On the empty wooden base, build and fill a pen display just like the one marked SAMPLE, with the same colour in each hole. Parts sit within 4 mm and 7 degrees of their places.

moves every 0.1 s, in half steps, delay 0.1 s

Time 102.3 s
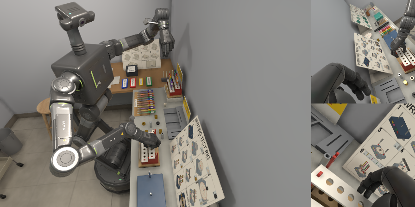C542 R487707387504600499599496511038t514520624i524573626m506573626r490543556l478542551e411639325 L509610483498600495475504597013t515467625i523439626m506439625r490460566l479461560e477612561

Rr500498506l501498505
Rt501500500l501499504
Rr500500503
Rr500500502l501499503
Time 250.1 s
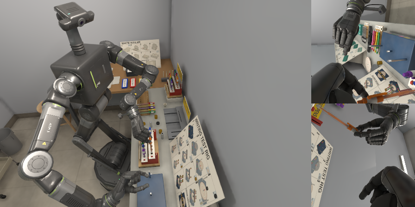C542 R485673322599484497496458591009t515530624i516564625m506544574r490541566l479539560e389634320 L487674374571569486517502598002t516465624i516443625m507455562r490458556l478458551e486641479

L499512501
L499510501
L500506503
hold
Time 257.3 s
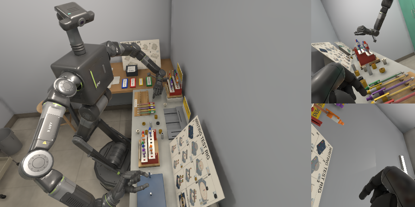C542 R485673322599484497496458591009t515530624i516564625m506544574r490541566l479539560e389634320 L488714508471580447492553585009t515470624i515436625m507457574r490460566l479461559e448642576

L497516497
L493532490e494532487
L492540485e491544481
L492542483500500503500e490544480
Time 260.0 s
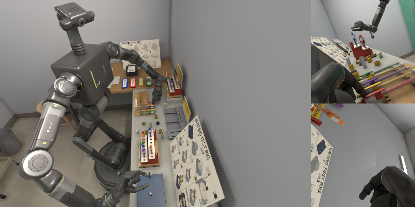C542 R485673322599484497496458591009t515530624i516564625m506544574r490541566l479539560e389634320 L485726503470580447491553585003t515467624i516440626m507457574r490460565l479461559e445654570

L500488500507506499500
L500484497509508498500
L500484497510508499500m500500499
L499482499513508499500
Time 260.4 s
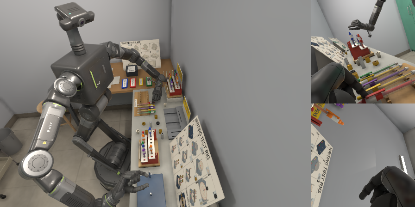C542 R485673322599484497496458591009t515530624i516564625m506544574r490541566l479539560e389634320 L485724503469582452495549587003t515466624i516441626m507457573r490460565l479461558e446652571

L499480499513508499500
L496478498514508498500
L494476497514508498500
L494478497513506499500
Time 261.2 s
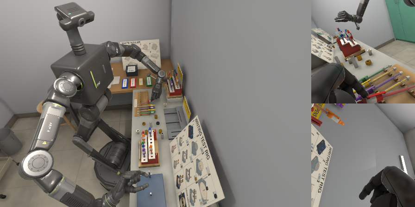C542 R485673322599484497496458591009t515530624i516564625m506544574r490541566l479539560e389634320 L484717503467589470503533594003t515466625i516441626m507457572r490460565l479461558e448644575

hold
L500480500t501494498i501505498l500500499
L500460500t501490497i502510497m500500497r500500497l500500498
L500440494500500497500t501488496i502511496l501500497
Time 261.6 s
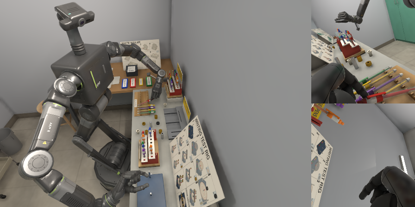C542 R485673322599484497496458591009t515530624i516564625m506544574r490541566l479539560e389634320 L483714503467589470503533594002t515466624i516442626m507457572r490460564l479461558e448644575

L499428487m500500497r500500497
L498416472500500492500m500500497r500500497l501499498
L501408456501500486500m500500497l500499498
L500404446501500483500m500500497r500499497l500500498e502458511
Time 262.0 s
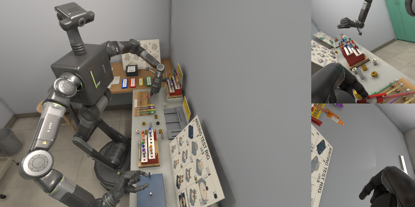C542 R485673322599484497496458591009t515530624i516564625m506544574r490541566l479539560e389634320 L483699498471591470505533594001t515465624i516442625m507456568r490460560l479460555e447636579

L498406445499500484500t502489497m500500497l500500498e507464507
L497404443499498484500
L497406443501498483500m500499498r500499498l500499498
L498406445501500483500
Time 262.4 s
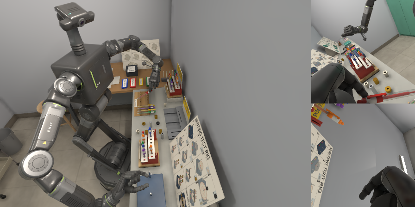C542 R485673322599484497496458591009t515530624i516564625m506544574r490541566l479539560e389634320 L484679487482594471508531595001t515465624i516442625m507456564r490459558l479460552e448628580

L498406442501500483500
L499408439501500483500m500499499r499499499l500499499
L499412433501498480500
L498424423501498477500
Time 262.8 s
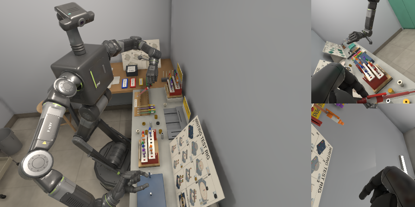C542 R485673322599484497496458591009t515530624i516564625m506544574r490541566l479539560e389634320 L484660474495596473512528595001t515465624i516442625m507455563r490458556l478459551e453628578

L497438413501500475500
L496458404501500472500e586520422
L496476395501498469500
L496488392500498467500
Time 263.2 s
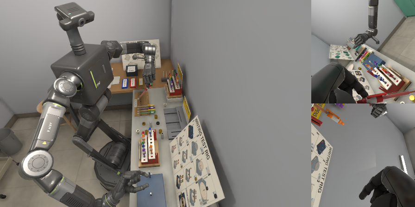C542 R485673322599484497496458591009t515530624i516564625m506544574r490541566l479539560e389634320 L484649455513596474517523596002t515465624i516442625m507454563r490458556l478458551e469632565

L495496394502498466500
L494502392502500466500
L495504394502500466500
L496508395502498466500
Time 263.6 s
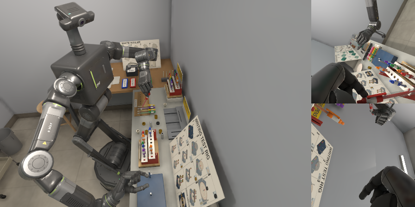C542 R485673322599484497496458591009t515530624i516564625m506544574r490541566l479539560e389634320 L484649432536590476521517596002t515465624i516442625m507454563r490458556l478458551e486636541

L495512394502498466500
L495518394502498466500
L496522395503500468500
L496526395503500468500
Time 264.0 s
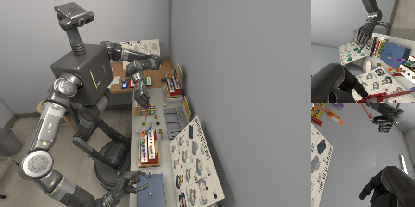C542 R485673322599484497496458591009t515530624i516564625m506544574r490541566l479539560e389634320 L485651410556580478523510597002t515465624i516442625m507454563r490458556l478458551e492639515

L498530399503500468500
L497540413501500472500
L497552435501500477500
L499562466
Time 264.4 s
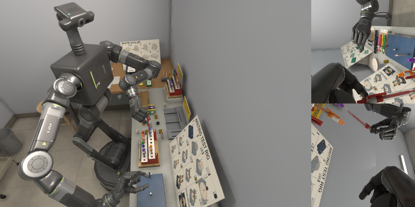C542 R485673322599484497496458591009t515530624i516564625m506544574r490541566l479539560e389634320 L485657389572567480524503597002t515465624i516442625m507454563r490458556l478458551e491640493

L500564492e486528497
L501558504500500500500
L501546504
L498526504
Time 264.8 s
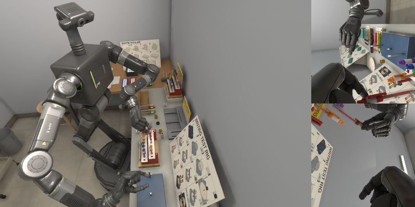C542 R485673322599484497496458591009t515530624i516564625m506544574r490541566l479539560e389634320 L485669386574564481524502597002t515465624i516442625m507454563r490458556l478458551e487646490

hold
L500500503
hold
Lt503488496r500499500
hold
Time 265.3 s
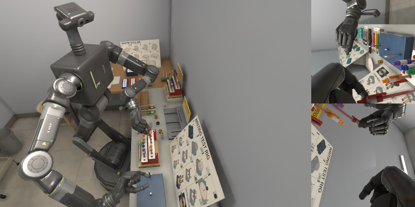C542 R485673322599484497496458591009t515530624i516564625m506544574r490541566l479539560e389634320 L485671386574564480524502597002t515465624i516442625m507454563r490458556l478458551e487648491

hold
L498496504
hold
hold
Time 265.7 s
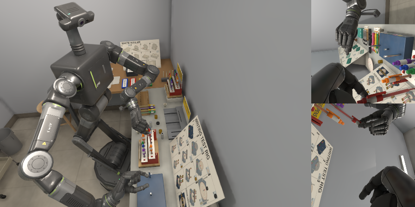C542 R485673322599484497496458591009t515530624i516564625m506544574r490541566l479539560e389634320 L485671386574564480524502597001t516464624i516442625m507454563r490457556l478458551e487648491

hold
L503502503503500503500
L506506503504500504500
L504510502
L500512503501500501500
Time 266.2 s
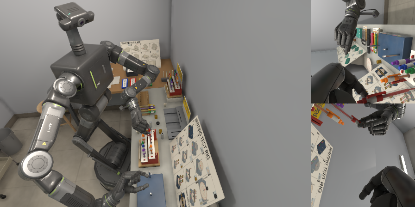C542 R485673322599484497496458591009t515530624i516564625m506544574r490541566l479539560e389634320 L485672387573566481524501597001t516464624i516442625m507454563r490457556l478458551e487648491

L498514504
L500512503
L500512503
L499512501
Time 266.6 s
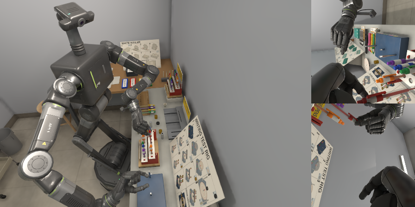C542 R485673322599484497496458591009t515530624i516564625m506544574r490541566l479539560e389634320 L486675387573566482524500597001t516464624i516442625m507454563r490457556l478458551e486649491

hold
hold
L500498503
Lt501489496
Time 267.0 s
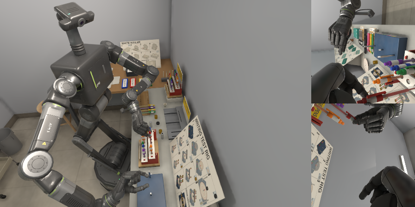C542 R485673322599484497496458591009t515530624i516564625m506544574r490541566l479539560e389634320 L486677387573566482524500597001t516464624i516442625m507454563r490457556l478458551e486650491

L500500503
L500516503
L500534503
L498542504
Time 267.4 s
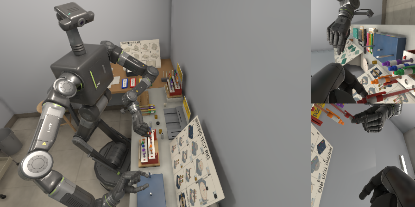C542 R485673322599484497496458591009t515530624i516564625m506544574r490541566l479539560e389634320 L486679387573566482524500597002t516464624i516442625m507454563r490457556l478458551e485651492

L497542503
L500532503
L499524501
L500518503
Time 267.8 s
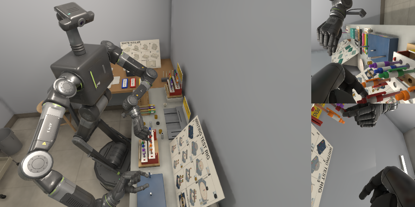C542 R485673322599484497496458591009t515530624i516564625m506544574r490541566l479539560e389634320 L486687387573566482524500597002t516464624i516442625m507454563r490457556l478458551e483655493

L499516501
L500510503
hold
hold
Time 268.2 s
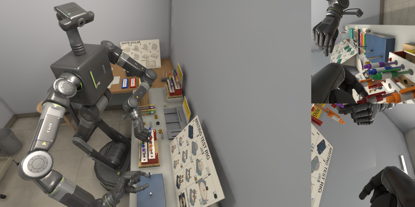C542 R485673322599484497496458591009t515530624i516564625m506544574r490541566l479539560e389634320 L486690387573566482524500597002t516464624i516442625m507454563r490457556l478458551e482657493

Lt501494498i501505498
Lt501500500i500501500
Lt500501500i500499500
Lt500502500i500499500
Lt500502500i500498500
Lt500503500i499497500
Lt500502500m500500501
Lm500499503r500500503l500501501
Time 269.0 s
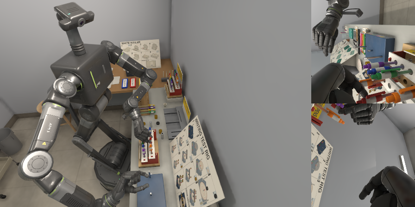C542 R485673322599484497496458591009t515530624i516564625m506544574r490541566l479539560e389634320 L486690387573566482524500597007t515468624i516439626m507454563r490457556l478458551e482657493

Lt500501500i500499500m500502507r500501504l501502505
Lm499502508r500502507l500501504
Lr500501504l501501506
Lr500500503
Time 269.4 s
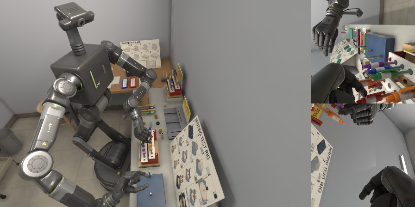C542 R485673322599484497496458591009t515530624i516564625m506544574r490541566l479539560e389634320 L486690387573566482524500597008t515469624i515436626m507456569r490458561l478460554e482657493

Lm500500502r500500502l501501504
L499486501m500500502r500500502l500500502
L499468501m500500502l500500501
L499454514498500504500r500501501e518474505
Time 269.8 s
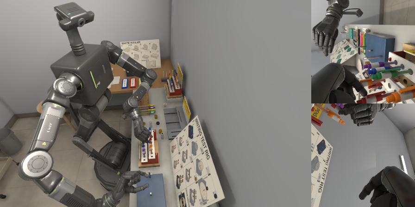C542 R485673322599484497496458591009t515530624i516564625m506544574r490541566l479539560e389634320 L486690387573566482524500597008t515470624i515436626m506457573r490459564l479461559e482657493

L501448540497500511500
L505452568493500520500r500501501
L507462594492502527500
L506470608490502531500
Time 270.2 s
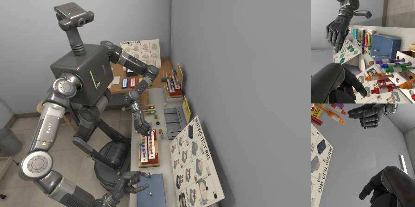C542 R485673322599484497496458591009t515530624i516564625m506544574r490541566l479539560e389634320 L486680393567571480524504597008t515470624i515436626m506457574r490460566l479461559e486652500

L506476611490500531500
L506480608491500532500
L508484609490500534500e482456635
L508486612490502534500e471446637
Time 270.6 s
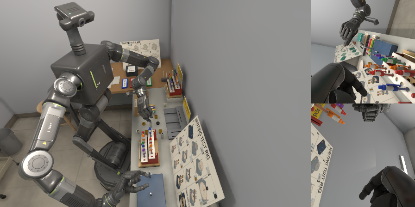C542 R485673322599484497496458591009t515530624i516564625m506544574r490541566l479539560e389634320 L486676416550582474522517596008t515470624i515436626m506457574r490460566l479461559e486648527

L507492615490502534500e458440635
L506494611490502534500
L507496602490500531500
L507500597492500529500
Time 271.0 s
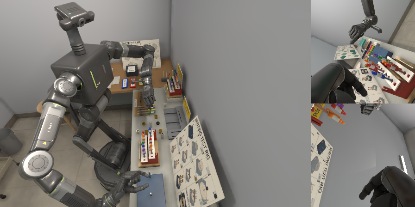C542 R485673322599484497496458591009t515530624i516564625m506544574r490541566l479539560e389634320 L487674438530589467519529594008t515470624i515436626m506457574r490460566l479461559e478636555

L508506592493500528500e440456574
L510508588492500527500e432484565
L510518591490500528500e427504556
L507532597492500529500e430504548
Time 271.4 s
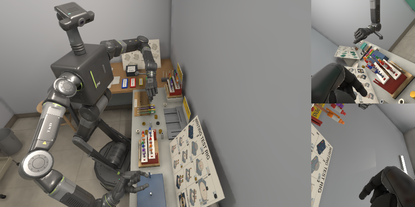C542 R485673322599484497496458591009t515530624i516564625m506544574r490541566l479539560e389634320 L487675457512591461512537592008t515470624i515436626m506457574r490460566l479461559e464627571

L508546598492502529500
L507556591490502528500
L507568585490500525500
L506574581492500524500
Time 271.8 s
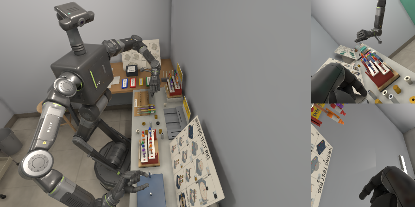C542 R485673322599484497496458591009t515530624i516564625m506544574r490541566l479539560e389634320 L488683476494589455504545589008t515470624i515436626m506457574r490460566l479461559e452628579

L506576578492502524500
L505576577492502524500
L505576571495502521500
L504574561496502517500
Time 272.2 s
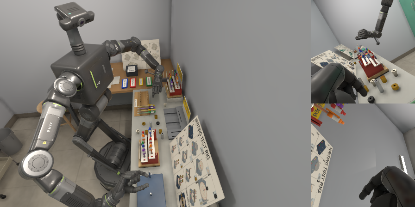C542 R485673322599484497496458591009t515530624i516564625m506544574r490541566l479539560e389634320 L488699493479583449496551586008t515470624i515436626m506457574r490460566l479461559e450633579

L504564540498500513500e497552481
L501552518e492550483
L498532504e495530488
L500512500e497514494
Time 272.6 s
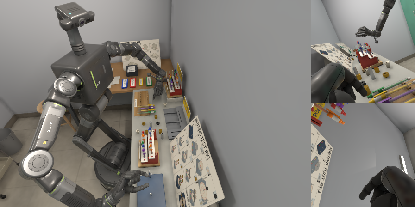C542 R485673322599484497496458591009t515530624i516564625m506544574r490541566l479539560e389634320 L488713502471580447491553584008t515470624i515436626m506457574r490460566l479461559e449643575

Le499504499
hold
hold
L499510496
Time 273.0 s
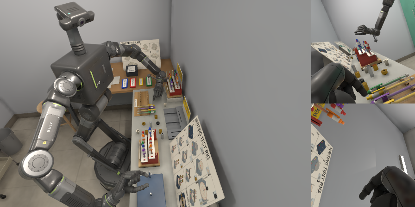C542 R485673322599484497496458591009t515530624i516564625m506544574r490541566l479539560e389634320 L488714502471580447491553585008t515470624i515436626m506457574r490460566l479461559e449644574

L495526491e498526489
L492540485500502500500e491540481
L492542483e491546478
L492538483e492538480
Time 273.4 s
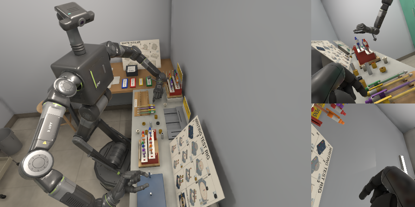C542 R485673322599484497496458591009t515530624i516564625m506544574r490541566l479539560e389634320 L488719500471580448492552585008t515470624i515436626m506457574r490460566l479461559e448649572

L491530484
L493518490
hold
hold
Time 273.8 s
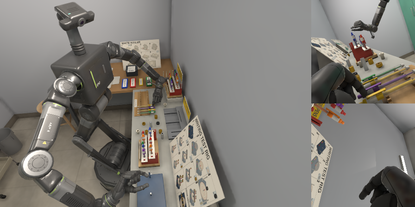C542 R485673322599484497496458591009t515530624i516564625m506544574r490541566l479539560e389634320 L486726497471580448492552585008t515470624i515436626m506457574r490460566l479461559e447655569

hold
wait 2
L501500499
hold
hold
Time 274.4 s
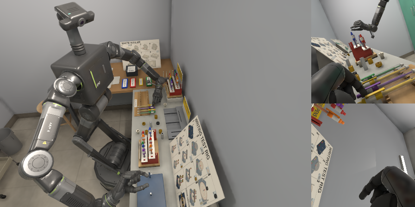C542 R485673322599484497496458591009t515530624i516564625m506544574r490541566l479539560e389634320 L486726497471580448492552585008t515470624i515436626m506457574r490460566l479461559e447655569

hold
hold
L499498501t500499501i500503500
Lt500496501i501506500
Lt500496500
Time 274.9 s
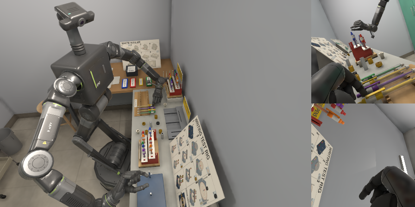C542 R485673322599484497496458591009t515530624i516564625m506544574r490541566l479539560e389634320 L486726496471580448492552585008t515470624i515437626m506457574r490460566l479461559e447655569

Lt500494500i501506500
Lt500498499i500502499
Lt500498499i500502499m500500499r500500499
Ll500500499
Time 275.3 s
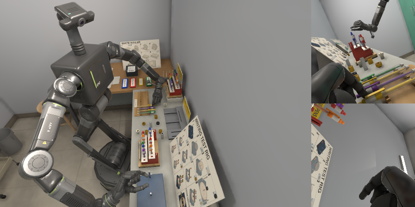C542 R485673322599484497496458591009t515530624i516564625m506544574r490541566l479539560e389634320 L486726496471580448492552585003t515466625i516441626m506457574r490460566l479461559e447655569

hold
Lm500500499r500500499
L500494500503502500500
L500488500507506499500
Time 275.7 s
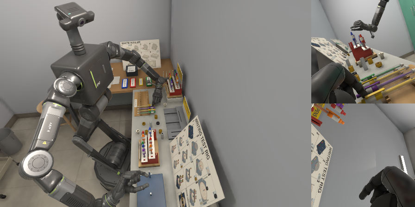C542 R485673322599484497496458591009t515530624i516564625m506544574r490541566l479539560e389634320 L486726496471580448492552585003t515467624i516441626m506456573r490460565l478461558e447655569

L501484499510508499500
L500482497510508499500
L499480499511508498500
L496480498513508499500
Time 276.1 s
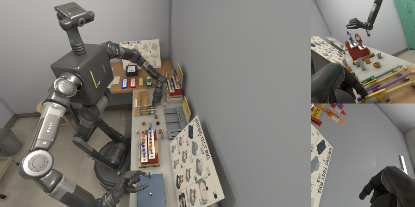C542 R485673322599484497496458591009t515530624i516564625m506544574r490541566l479539560e389634320 L486723496469583454497547588003t515467624i516441626m506456573r490460564l478461558e449652570

L497478497516508499500
L494476497516508499500
L494478497513506499500
L496484498510504499500
